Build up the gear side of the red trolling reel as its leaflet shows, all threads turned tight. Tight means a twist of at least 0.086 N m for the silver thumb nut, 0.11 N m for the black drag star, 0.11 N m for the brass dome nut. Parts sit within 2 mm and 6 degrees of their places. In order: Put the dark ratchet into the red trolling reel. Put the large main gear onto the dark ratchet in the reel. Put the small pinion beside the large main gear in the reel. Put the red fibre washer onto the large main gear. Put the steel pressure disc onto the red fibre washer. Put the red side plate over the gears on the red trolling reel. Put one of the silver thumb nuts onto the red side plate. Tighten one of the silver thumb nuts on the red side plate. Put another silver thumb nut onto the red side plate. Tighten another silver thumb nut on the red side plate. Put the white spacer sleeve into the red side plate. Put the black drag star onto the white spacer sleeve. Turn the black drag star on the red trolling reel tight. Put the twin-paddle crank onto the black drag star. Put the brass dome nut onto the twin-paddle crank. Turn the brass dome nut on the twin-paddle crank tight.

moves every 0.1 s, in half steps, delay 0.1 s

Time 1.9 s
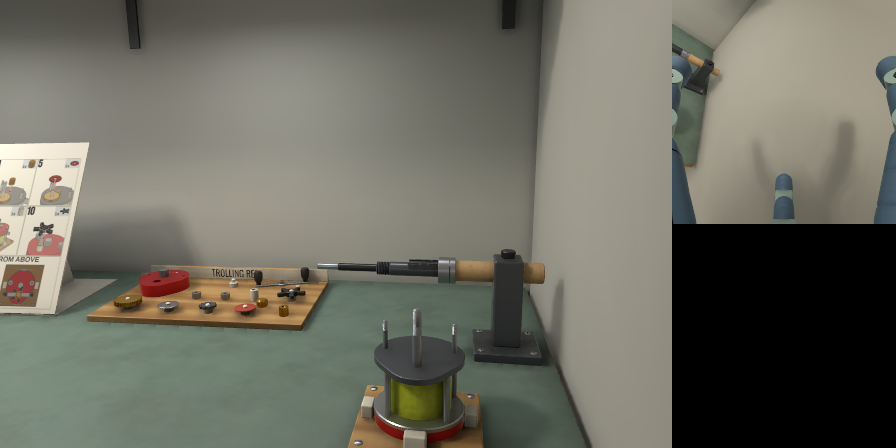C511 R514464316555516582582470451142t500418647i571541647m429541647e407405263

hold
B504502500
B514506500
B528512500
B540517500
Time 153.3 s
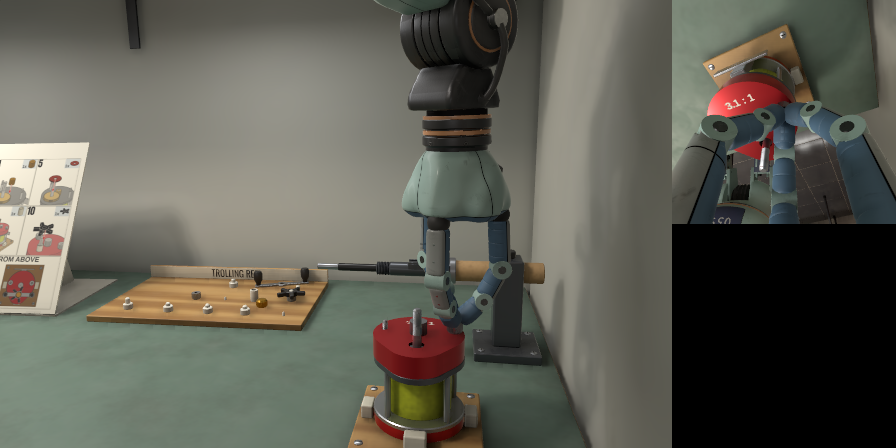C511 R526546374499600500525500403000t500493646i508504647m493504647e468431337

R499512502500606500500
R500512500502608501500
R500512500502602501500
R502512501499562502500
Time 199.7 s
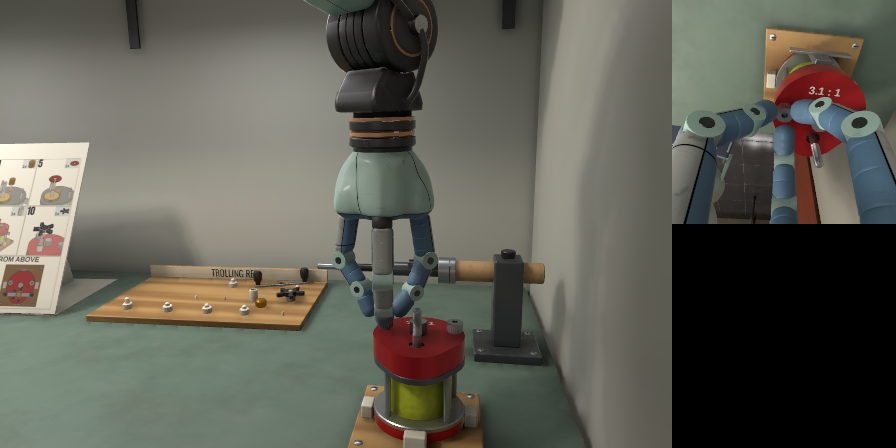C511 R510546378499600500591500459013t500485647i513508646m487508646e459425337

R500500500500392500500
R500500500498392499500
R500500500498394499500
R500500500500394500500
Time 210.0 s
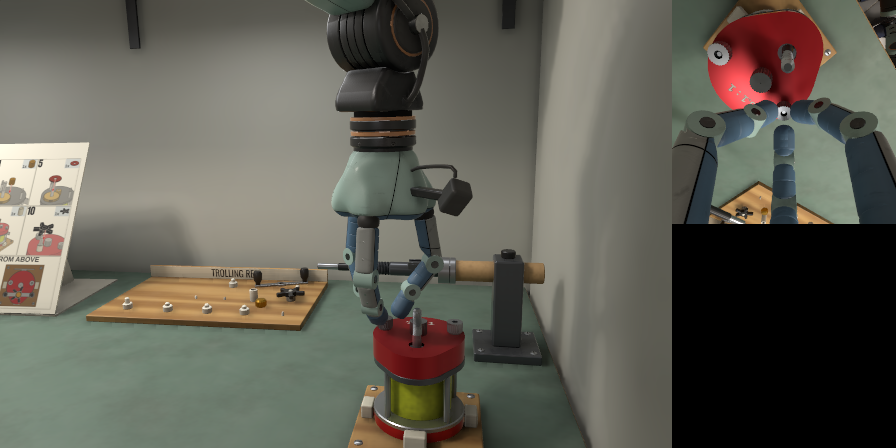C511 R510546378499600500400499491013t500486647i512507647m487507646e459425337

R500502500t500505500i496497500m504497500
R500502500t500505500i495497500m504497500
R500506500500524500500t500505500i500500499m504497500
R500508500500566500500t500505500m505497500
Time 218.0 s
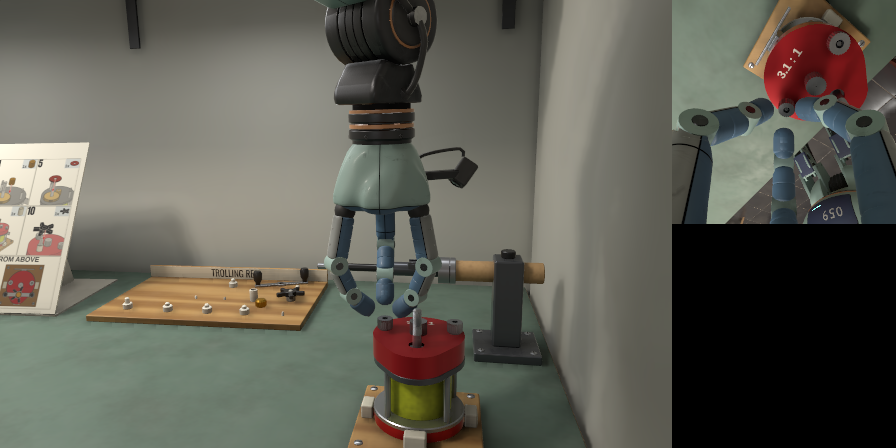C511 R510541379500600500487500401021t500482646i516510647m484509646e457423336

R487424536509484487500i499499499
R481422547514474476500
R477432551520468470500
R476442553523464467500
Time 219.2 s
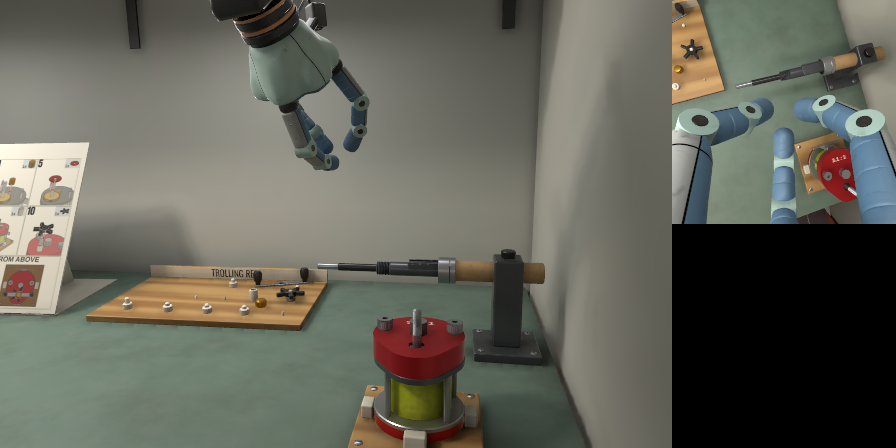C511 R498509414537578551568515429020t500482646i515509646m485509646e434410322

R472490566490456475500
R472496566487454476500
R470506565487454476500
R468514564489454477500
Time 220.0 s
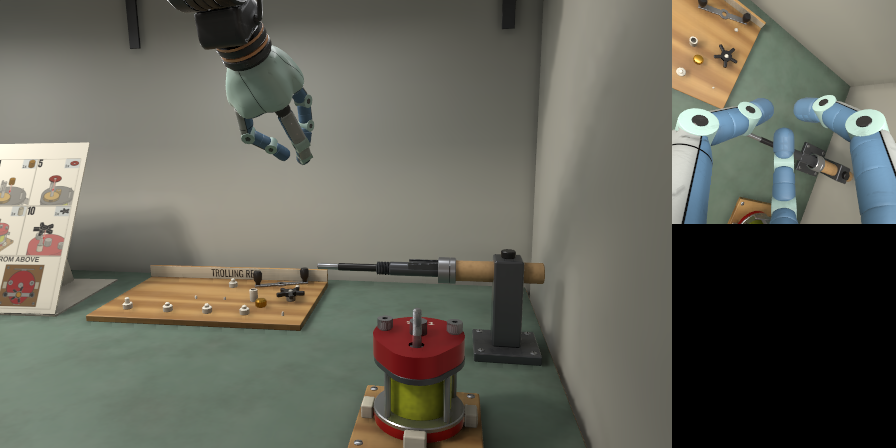C511 R485514441527576559596474490020t500482646i515509646m485509646e438417338

R468546551475456483500
R470548547470458488500
R472550542466460492500
R474550539463462497500
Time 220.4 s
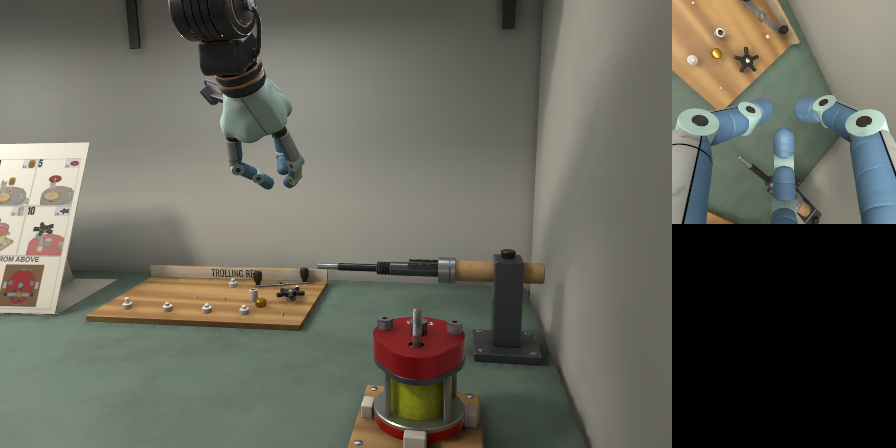C511 R478525451517586548590467527020t500482646i515509646m485509646e441426351

R474552539462464501500
R478554536460468505500
R476560535459468506500
R475566537459468506500
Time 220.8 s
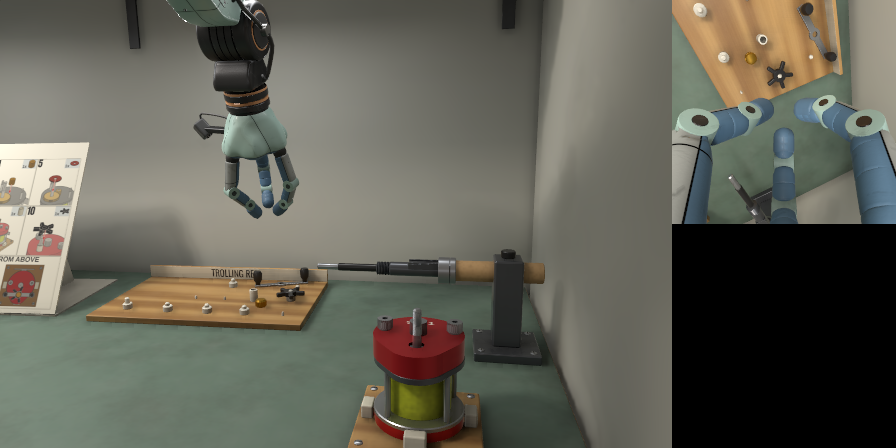C511 R472538458505597523580482558020t500482646i515509646m485509646e444444367

R473574536462470504500
R474580534470476503500
R480578526481482502500
R488568516492490503500
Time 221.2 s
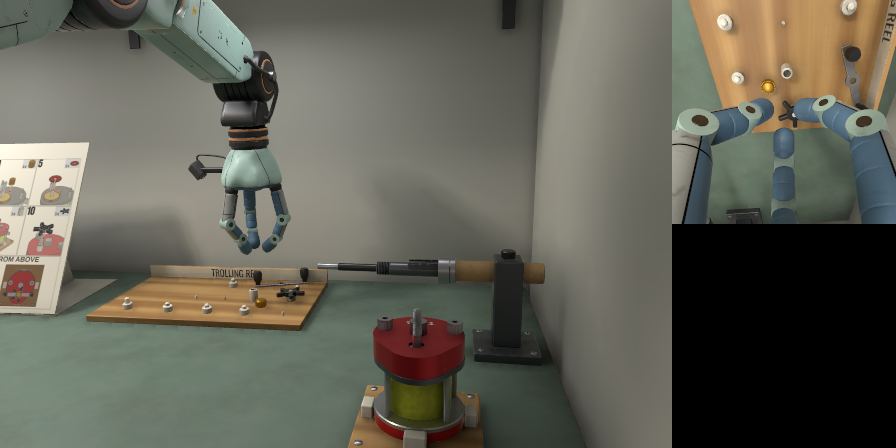C511 R467555464500600500567500574020t500482646i515509646m485509646e444474382

R493548510
R497532505
R499518502501500498500
hold
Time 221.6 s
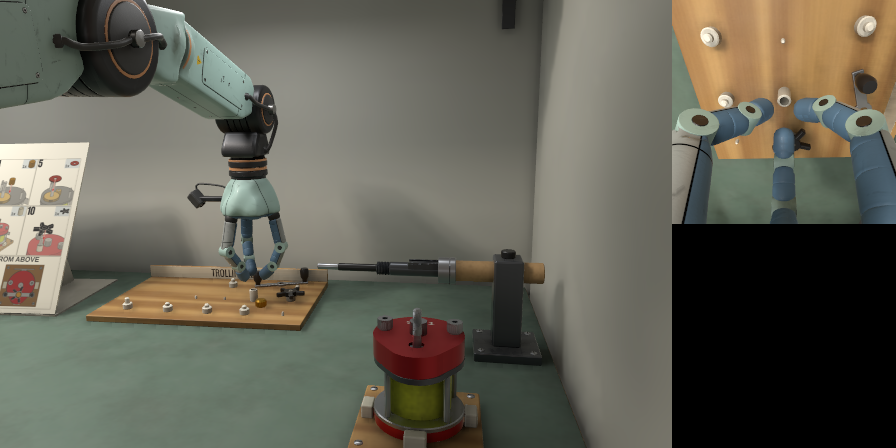C511 R466563465500600499566501575020t500482646i515509646m485509646e443482384

hold
hold
hold
R499514502500502500500
R499528502
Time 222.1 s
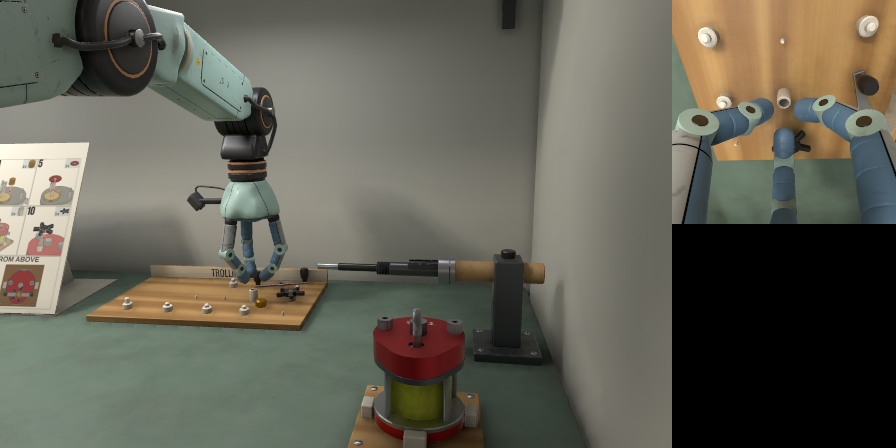C511 R466563466500600499566501575020t500482646i515509646m485509646e443482384

R499532502500502500500
R499530502
R500518500
hold
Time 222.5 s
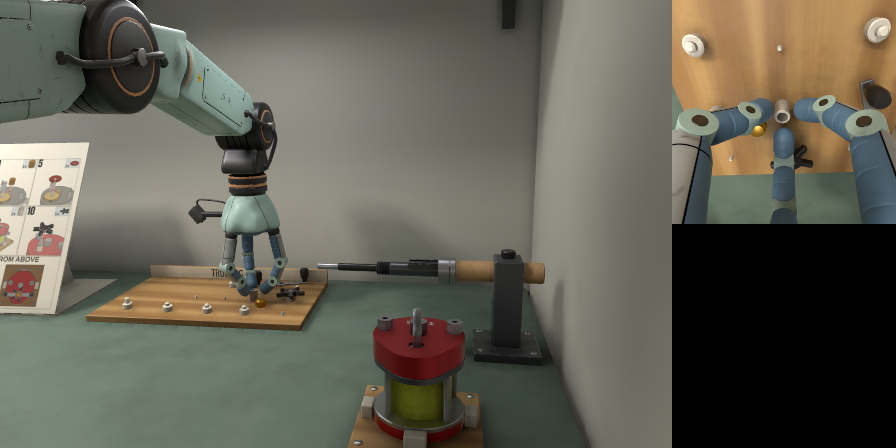C511 R465570466500600499567501574020t500482646i515509646m485509646e443486385

hold
hold
Rt500504500i496498500m504498500
hold
Rt500504500m504498500
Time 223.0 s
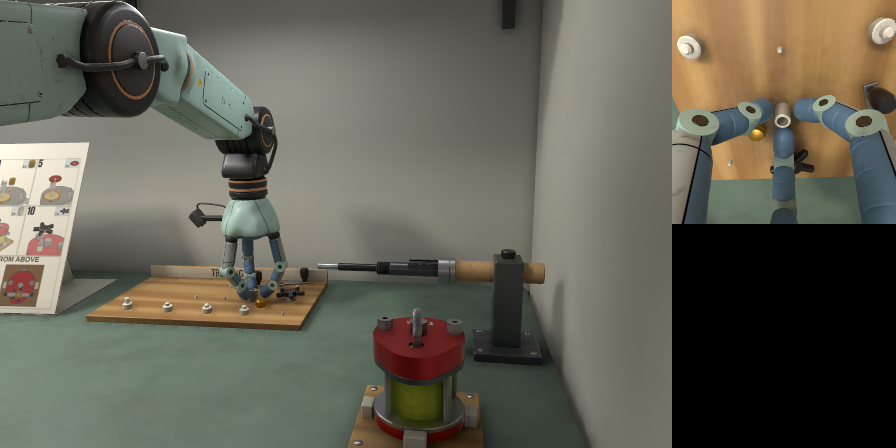C511 R465570466500600499567501574016t500484646i514508646m486508647e443486385

Rt500505500i496498500m504498500
Ri496498500m504498500
Rt500501500i499500500m501499500
Rt500503498i496497497m505497497
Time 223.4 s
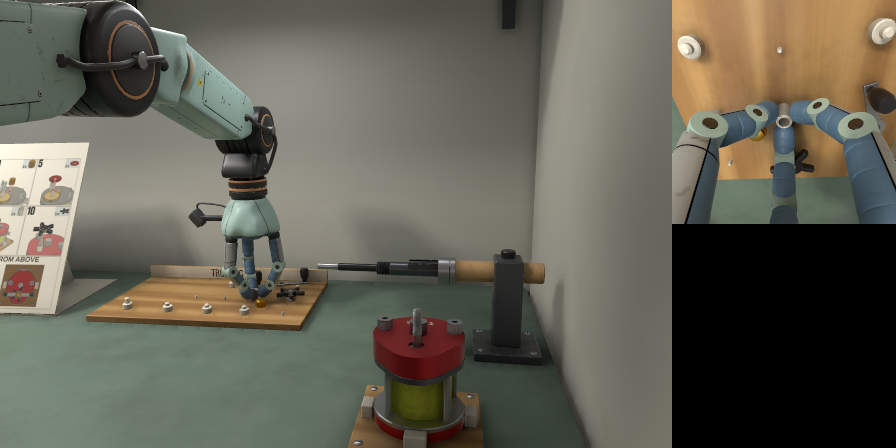C511 R465570466500600499567501574010t500487647i511507647m489507647e443486385

Rt500506496i492495494m509495494
Ri492495495m508495495
R500496500
R500490500
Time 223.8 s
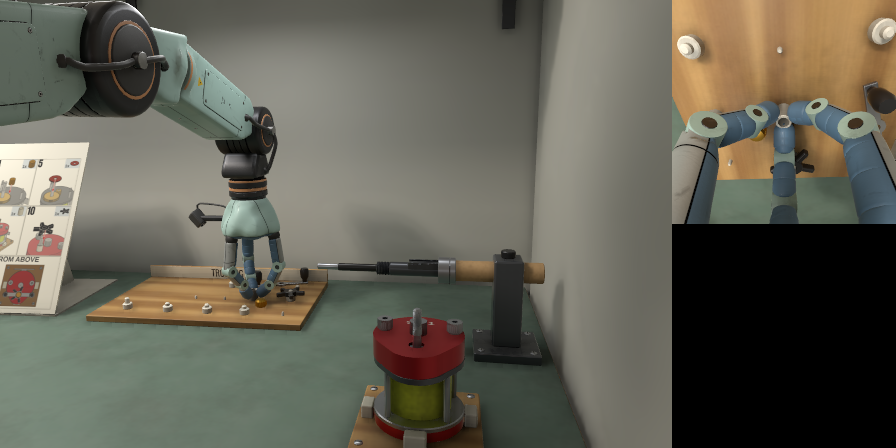C511 R465570466500600499567501574008t500487646i511506646m490506646e443486385

R500484500m506496496
R498482499
R498476499
R500474500
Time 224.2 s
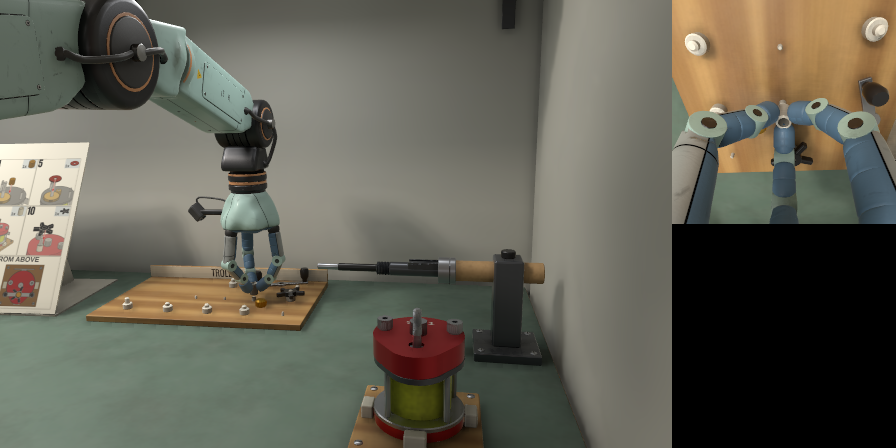C511 R465566466500600499567501574008t500487646i511506646m490506646e443483384

R500476500
R500480500
R500488500
hold
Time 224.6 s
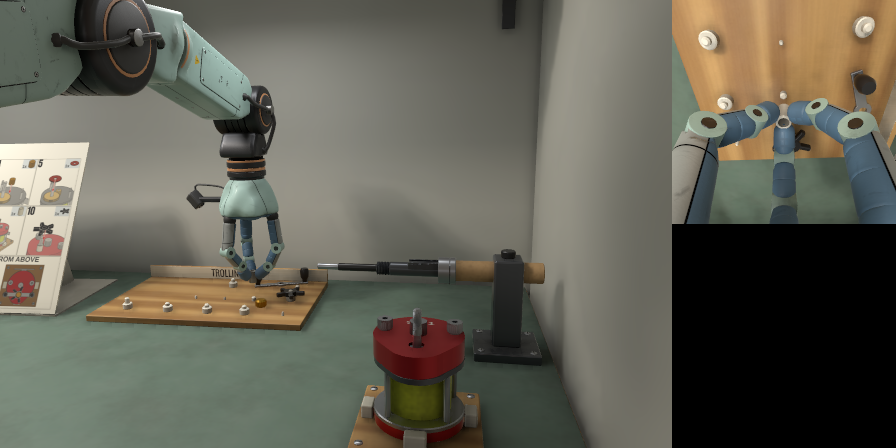C511 R465561466500600499567501574008t500487646i511506646m490506646e443481384

hold
R504484497
R507464490502502501500
R512446477509502500500
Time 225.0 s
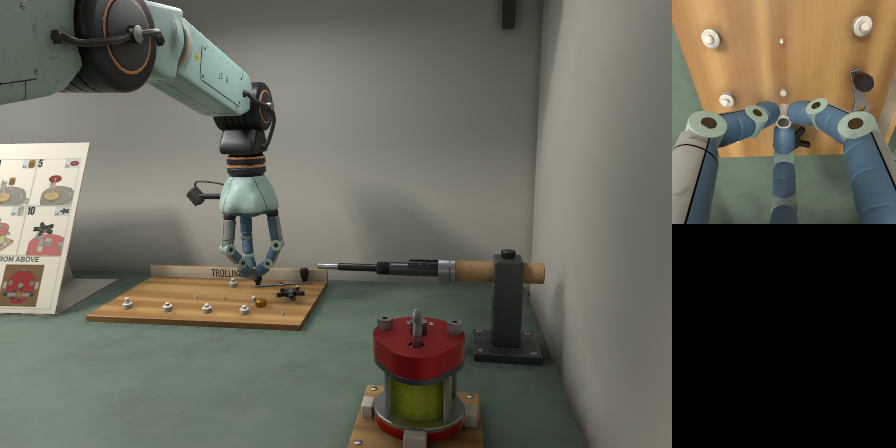C511 R466559465500600499567500574008t500487646i511506646m490506646e443477383

R518436464518500495500
R521434453529496492500i493497497m506495497
R523436445537494489500
R527440437541492485500
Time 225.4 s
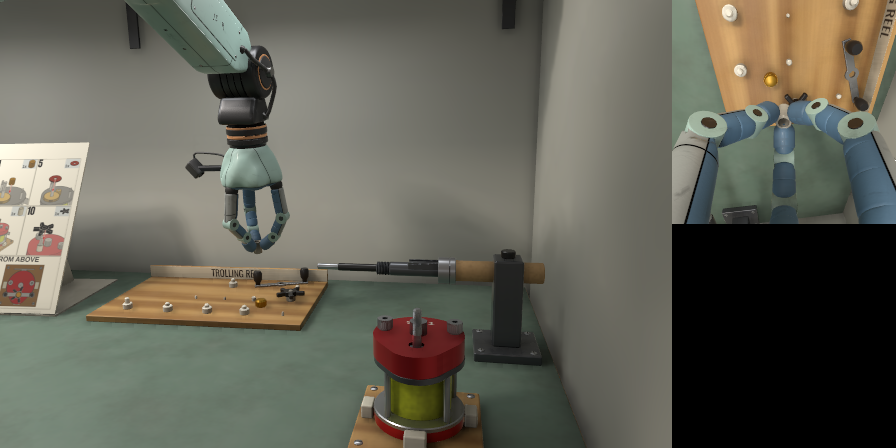C511 R470545458504599517566485573008t500487646i511506646m490506646e444445368

R528446436539490479500
R530448430538488474500
R532446422533484470500
R537448413520482470500
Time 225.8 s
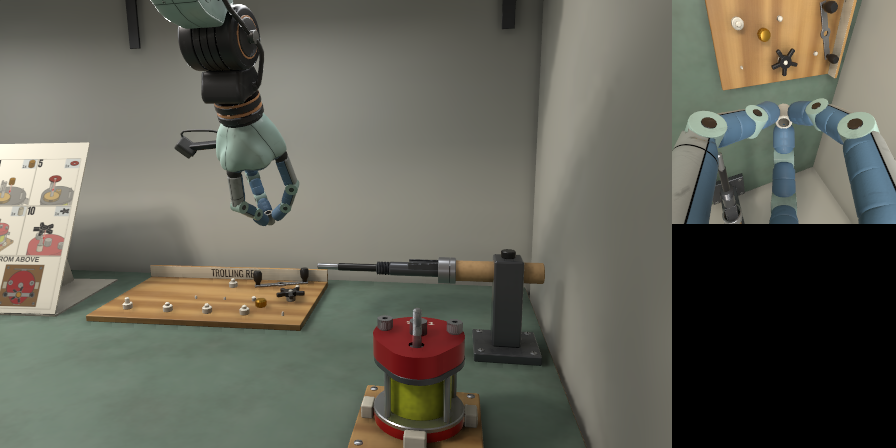C511 R477532444517587546554453569008t500487646i511506646m490506646e441423347

R542452407505480471500
R544460403493480474500
R545468402486482475500
R546478398481482475500
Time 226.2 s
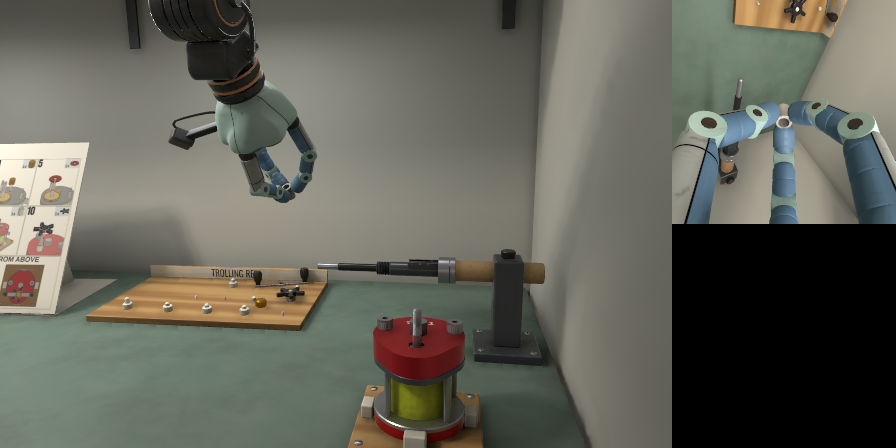C511 R486522424527581552532441574008t500487646i511506646m490506646e437413330

R547486396478482478500
R551494398470486488500
R555502402461490498500
R555508411455492509500
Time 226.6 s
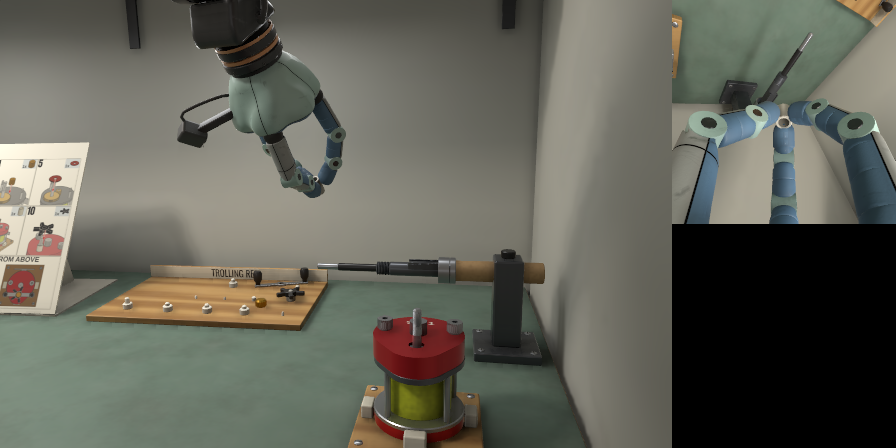C511 R496519401532586541515453587008t500487646i511506646m490506646e435410321

R553512421454494517500
R554518424455498527500
R554526424461502534500
R552536427471504532500
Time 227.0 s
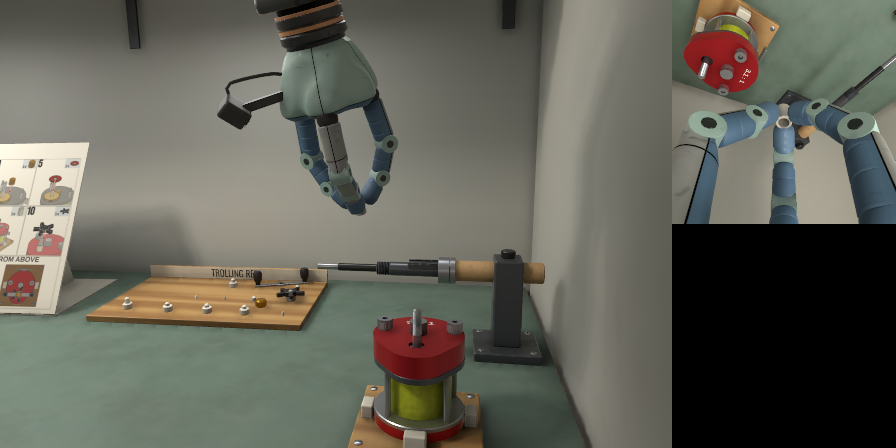C511 R507522382516598513515485598008t500487646i511506646m490506646e445414326

R548544435480508526500
R536548451488508516500
R522548469495506506500
R511540483
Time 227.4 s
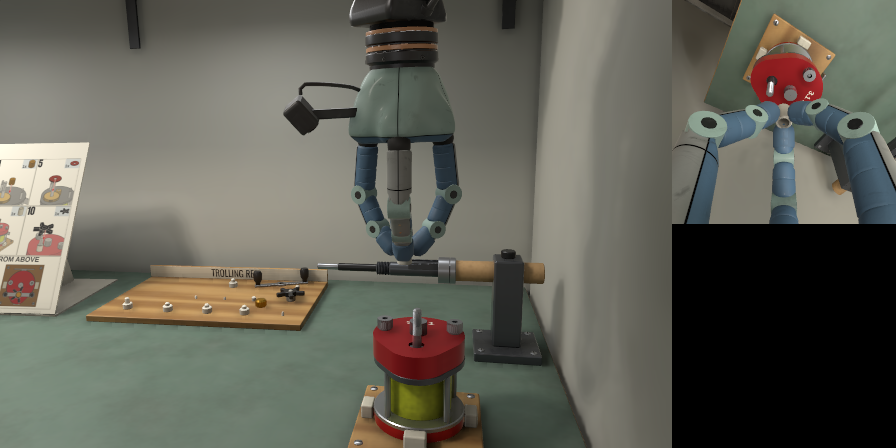C511 R516531369499600500521500598008t500487646i511506646m490506646e456420329

R504528493500502500500
R501514498
hold
R500502500
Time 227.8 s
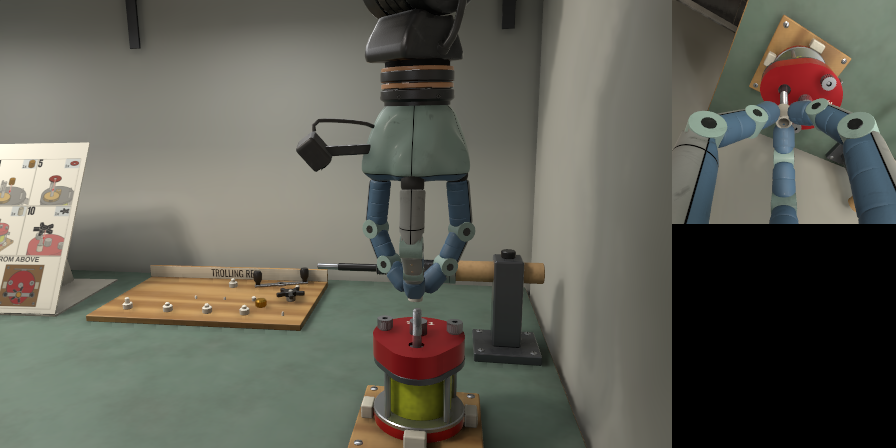C511 R516536368499600500522500598008t500487646i511506646m490506646e458421330

hold
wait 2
R502502501498500499500
R502504501
R502508501
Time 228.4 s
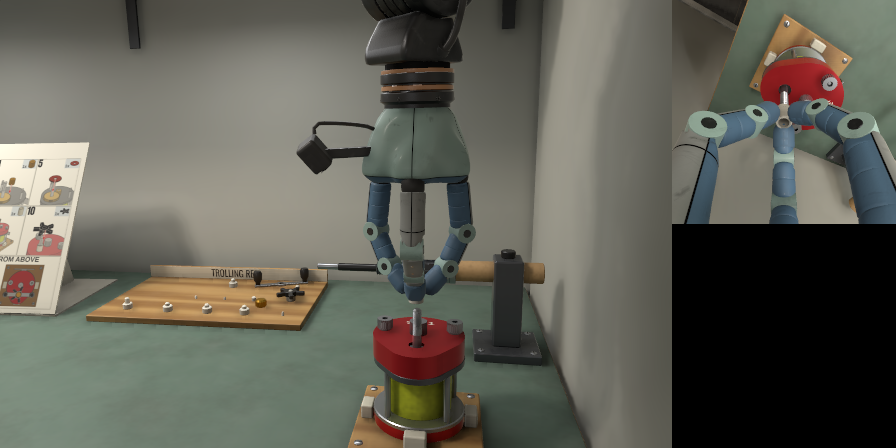C511 R517537368499600499522501598008t500487646i511506646m490506646e458421331

R502510501
R500510500
R499508502
R500510500
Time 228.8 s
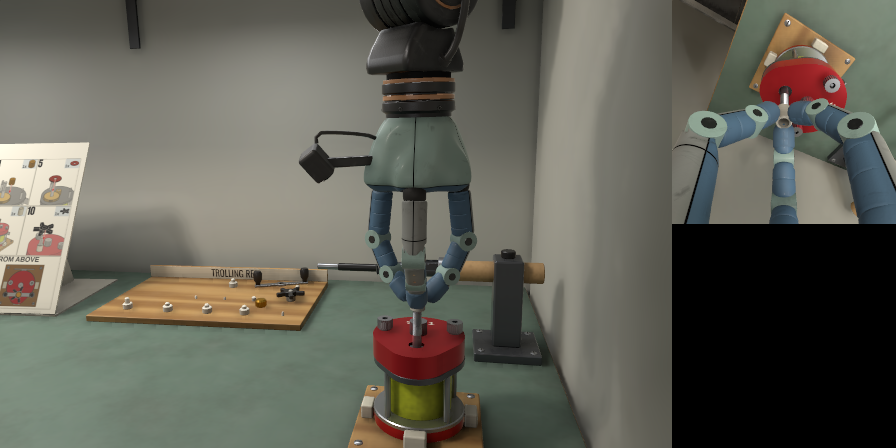C511 R517539368499600499522501598008t500487646i511506646m490506646e459422331

R500510500
R500510500
R500510500
R500510500
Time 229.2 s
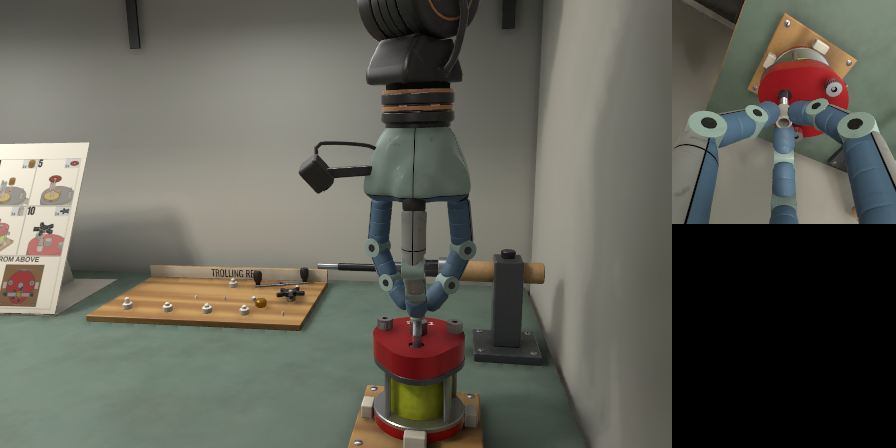C511 R517541368499600499522501598008t500487646i511506646m490506646e460423332

R500510500
R500510500
R500510500
R500510500
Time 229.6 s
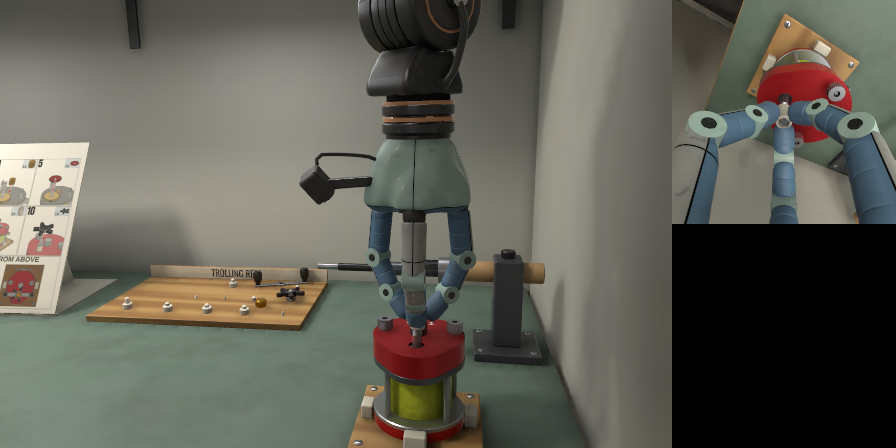C511 R517543368499600499522501598008t500487646i511506646m490506646e461424333

R500510500
R500510500
R500510500
R500510500
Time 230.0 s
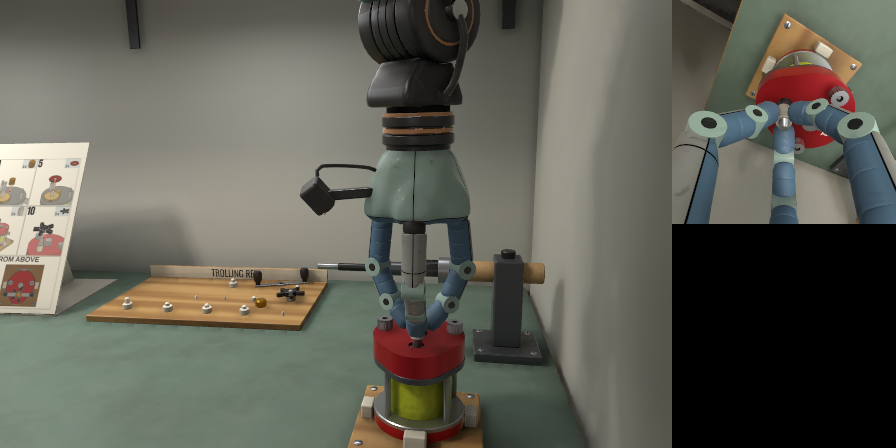C511 R517546368499600499522501598008t500487646i511506646m490506646e462425333

R500510500
R500510500
R500510500
R500510500
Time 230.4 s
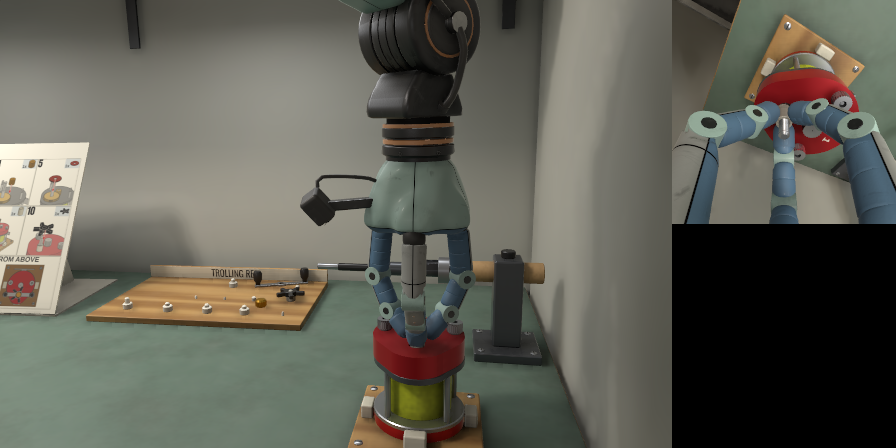C511 R517547368499600499522501598008t500488646i511506646m490506646e463425334

hold
R500500500
hold
hold
